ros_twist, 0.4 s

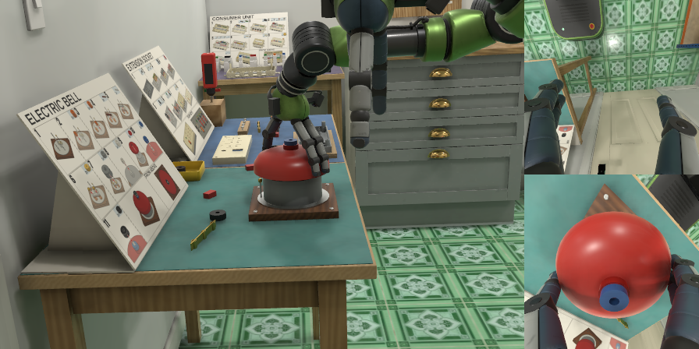R 500 -250 910, 0 0 -100, -69 72 0, 126, tips 0 -78 143, 12 81 142, -12 80 143. L 411 290 1114, 0 0 -100, 17 98 0, 126, tips 0 75 145, 12 -74 147, -12 -74 147. Base. Camera 479 930 1255, 6 -95 -30, -100 -5 -6

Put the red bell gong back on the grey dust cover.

right_twist: {linear: {x: 0.000, y: 0.000, z: -0.023}, angular: {x: 0.00, y: 0.00, z: 0.00}}
right_gripper: {position: 0.126}
right_thumb: {thumb_x: 0.000, thumb_y: 0.000, thumb_z: 0.000}
right_index: {index_x: 0.000, index_y: 0.000, index_z: 0.000}
right_middle: {middle_x: 0.000, middle_y: 0.000, middle_z: 0.000}
left_twist: {linear: {x: 0.000, y: 0.000, z: 0.000}, angular: {x: 0.00, y: 0.00, z: 0.00}}
left_gripper: {position: 0.126}
left_thumb: {thumb_x: 0.000, thumb_y: 0.000, thumb_z: 0.000}
left_index: {index_x: 0.000, index_y: 0.000, index_z: 0.000}
left_middle: {middle_x: 0.000, middle_y: 0.000, middle_z: 0.000}
cmd_vel: {linear: {x: 0.000, y: 0.000}, angular: {z: 0.000}}
